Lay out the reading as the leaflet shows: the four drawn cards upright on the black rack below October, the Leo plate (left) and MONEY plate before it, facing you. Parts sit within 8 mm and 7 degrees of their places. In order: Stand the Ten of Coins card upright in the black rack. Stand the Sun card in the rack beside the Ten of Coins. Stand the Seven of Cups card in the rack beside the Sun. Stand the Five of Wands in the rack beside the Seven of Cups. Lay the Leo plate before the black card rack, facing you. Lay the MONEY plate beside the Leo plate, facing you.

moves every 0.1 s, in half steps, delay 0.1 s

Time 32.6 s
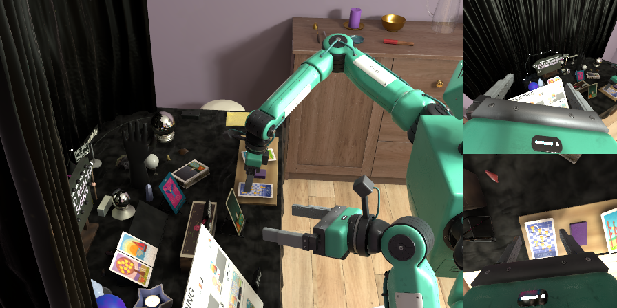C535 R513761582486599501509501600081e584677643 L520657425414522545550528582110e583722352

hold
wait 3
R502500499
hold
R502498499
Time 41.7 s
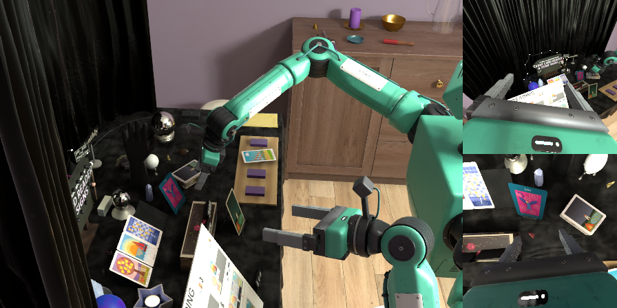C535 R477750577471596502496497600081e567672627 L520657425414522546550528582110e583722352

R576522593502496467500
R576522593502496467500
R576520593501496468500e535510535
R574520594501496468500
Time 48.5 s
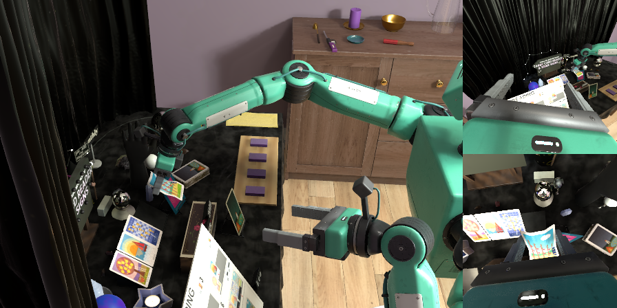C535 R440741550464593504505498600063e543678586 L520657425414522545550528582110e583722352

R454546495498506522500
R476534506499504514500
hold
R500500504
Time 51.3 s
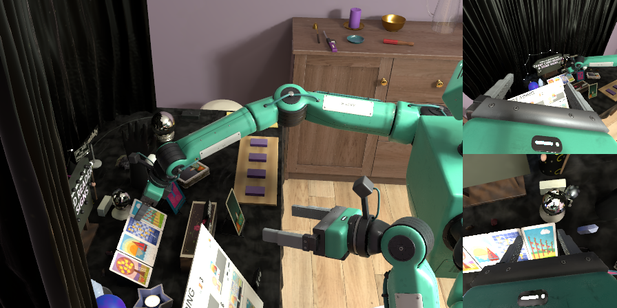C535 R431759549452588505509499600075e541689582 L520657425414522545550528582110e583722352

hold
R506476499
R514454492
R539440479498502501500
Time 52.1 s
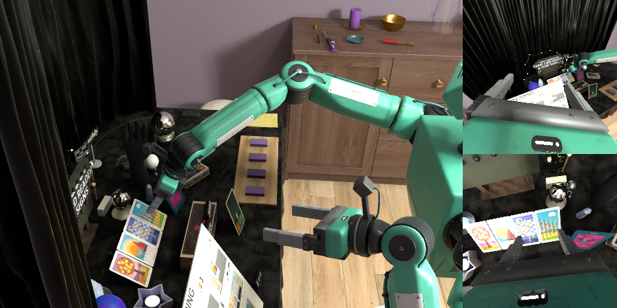C535 R447744538451587506511499599075e546671589 L520657425414522546550528582110e583722352

R587476446499504498500
R590484444499504498500
R591492441500504500500
R591500441500504500500
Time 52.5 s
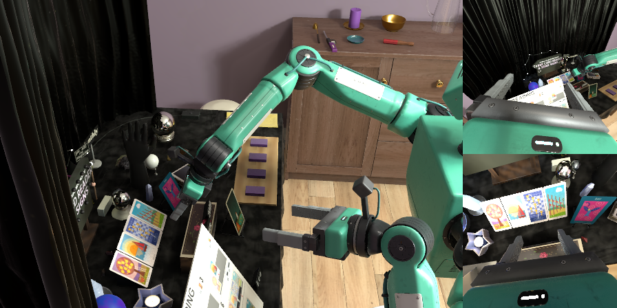C535 R465740526451587507514500599075e549661589 L520657425414522546550528582110e583722352

R591506441499504498500e504472473
R590512444499504498500
R588518445500504500500
R587524446500504500500
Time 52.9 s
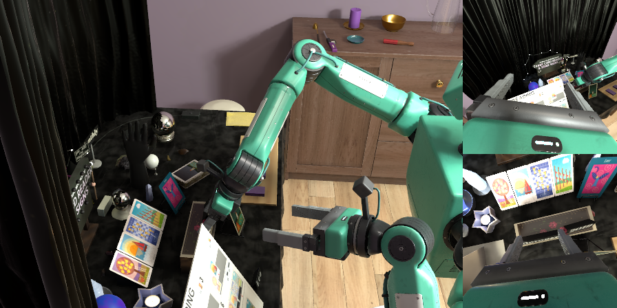C535 R484742512451587508517500599075e550656583 L520657425414522546550528582110e583722352

R587528446500504500500
R587534446e491500450
R586538449500504500500e490504444
R581542452e489510442
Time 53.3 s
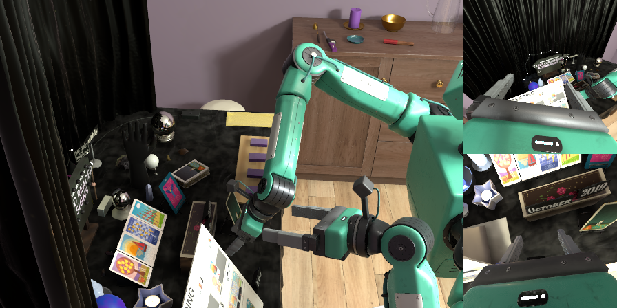C535 R503750500451587510520500598075e548655573 L520657425414522545550528582110e583722352

R576542456500504500500
R563536466
R546526475
R525512487
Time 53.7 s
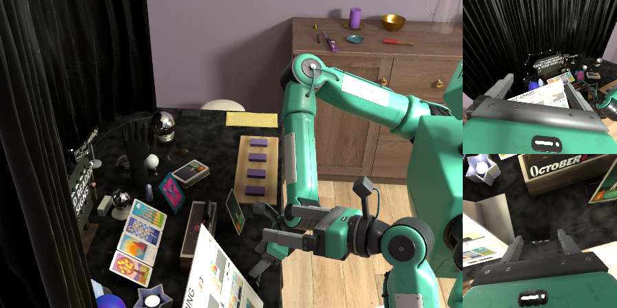C535 R516758492451587511521500598075e546658563 L520657425414522545550528582110e583722352

hold
R501498502
hold
hold
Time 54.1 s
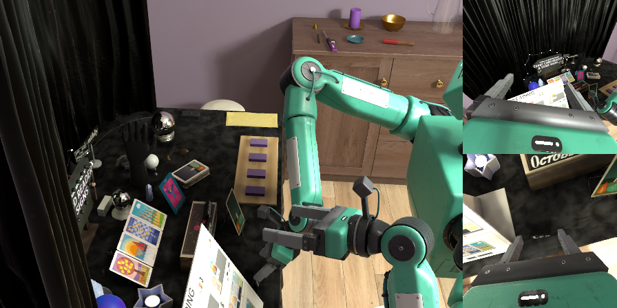C535 R517758491451587511521500598075e546659562 L520657425414522545550528582110e583722352

hold
R500508500496502489500
R498518501494502476500
R495524503494502472500
R496526502494502472500
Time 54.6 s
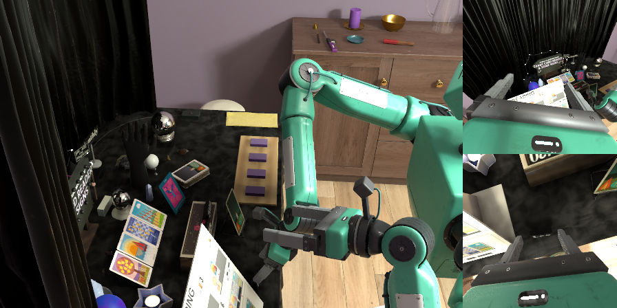C535 R516761491462592509522500597075e544664566 L520657425414522545550528582110e583722352

R498526501496502480500
R498528501496500489500
R500528500497500495500e494522497
R499526503e495516491
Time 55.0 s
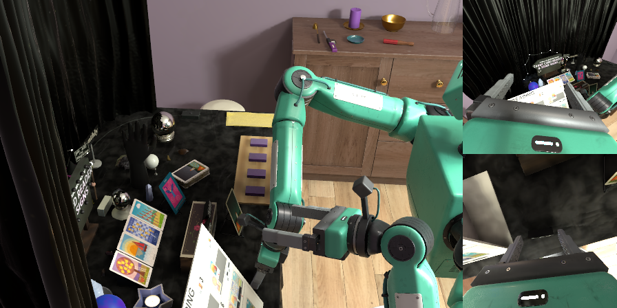C535 R515768491474596506523500597075e543670568 L520657425414522545550528582110e583722352

R501516502
R501504502500500500500
hold
R503498501500500500476
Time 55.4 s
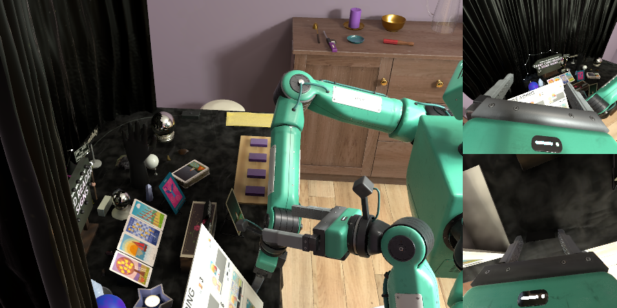C535 R515770491475597506524500597075e542671568 L520657425414522545550528582110e583722352

hold
hold
hold
R502496504
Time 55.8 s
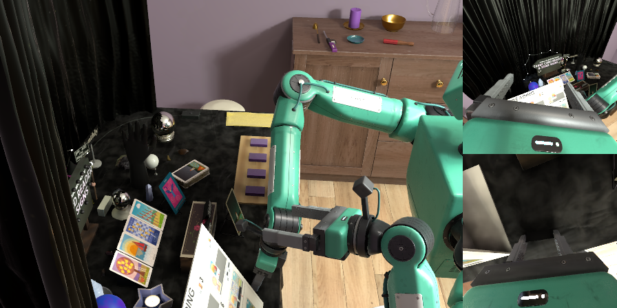C535 R515771491475597506524500597054e542671568 L520657425414522545550528582110e583722352

R502484504
R501470502
R503464501
R503466501
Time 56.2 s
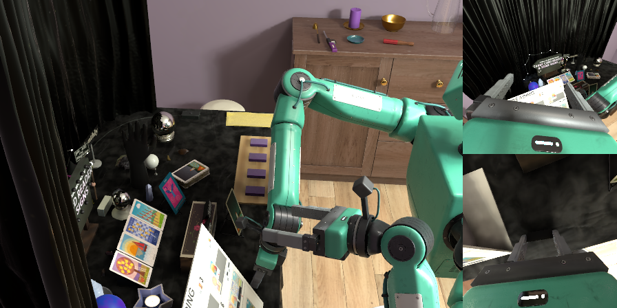C535 R515767491475597506523500597053e543668569 L520657425414522546550528582110e583722352

R501478502
hold
R501498502
hold
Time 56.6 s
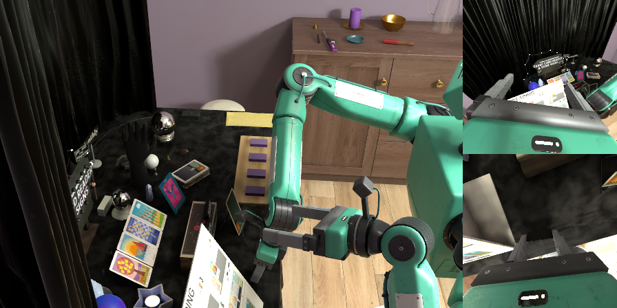C535 R515763491475597506524500597053e544667569 L519657425414522545550528582110e583722352

R499496503
R488480507
R470462512500498500500
R450444516
R434434520500496500500
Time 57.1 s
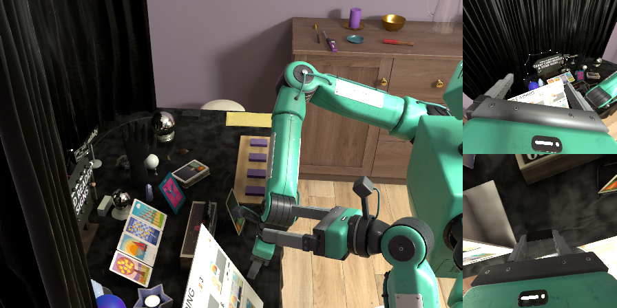C535 R510758493475597506523500597053e544665572 L520657425414522546550528582110e583722352

R424430523
R419434526500496500500
R412446527501496502500
R406460528499494503500e495510496
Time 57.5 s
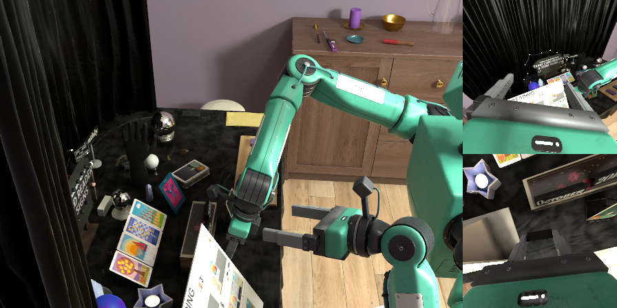C535 R493744498475597505520500598053e545663575 L520657425414522545550528582110e583722352

R403480530498494501500e491522487
R399496532500494500500
R403518530501494502500
R410536526501494502500
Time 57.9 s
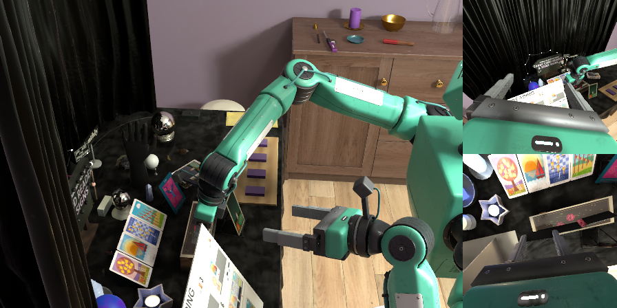C535 R471741505475597504516500599053e543670572 L520657425414522545550528582110e583722352

R427560524499492503500
R451578518499492503500
R474576512501494502500
R493558504501496502500
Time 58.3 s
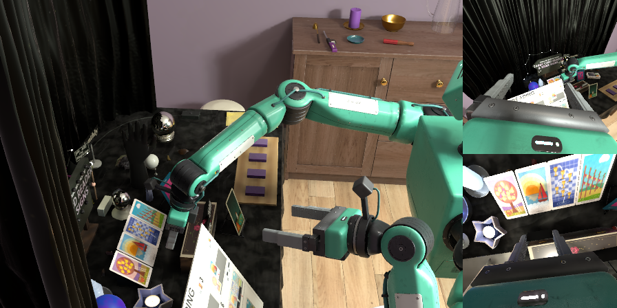C535 R457755510475597503510500599053e540683567 L519657425414522545550528582110e583722352

R503530501
hold
R504500503
hold
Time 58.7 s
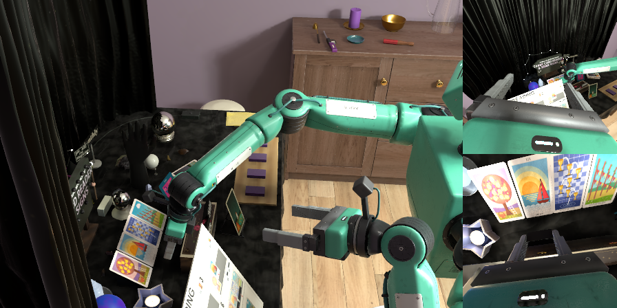C535 R456761510475597503509499600053e540685567 L520657425414522545550528582110e583722352

hold
hold
R502514499498498501500
R500528500
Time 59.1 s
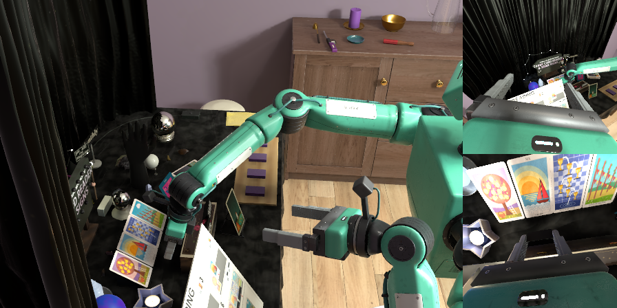C535 R456762510474597502508500600053e540686567 L520657425414522545550528582110e583722352

R500532500
R500526500
R501526502
R499524503500500500509
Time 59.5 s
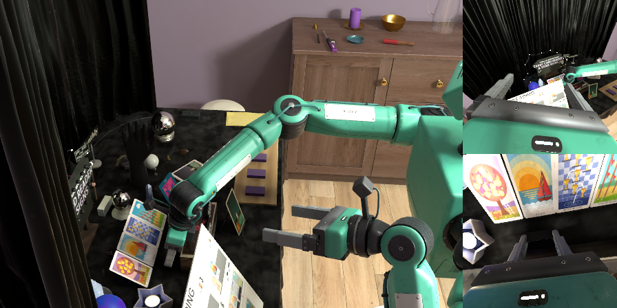C535 R456769510474597502508500600053e539690566 L520657425414522545550528582110e583722352

R499514503
hold
hold
hold
hold
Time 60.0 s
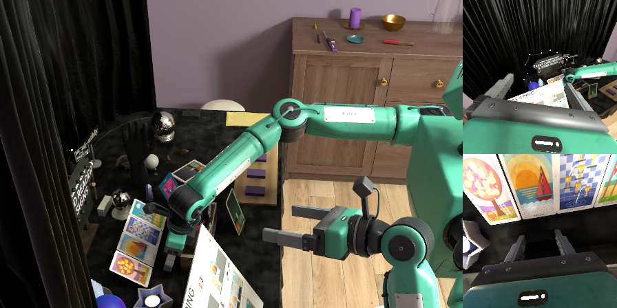C535 R456771510474597502508500600062e539692566 L520657425414522545550528582110e583722352

R504474503
R507450508500500500505
R508426523500496500500
R510418543500490500506
